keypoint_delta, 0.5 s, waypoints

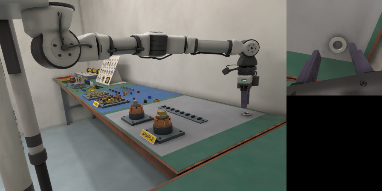R 405 251 779, -1 100 0, 57 1 82, 52. Base. Camera 305, -2 23 97, 100 8 0

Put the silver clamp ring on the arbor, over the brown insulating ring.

R507534501503500502502498502 B500500500
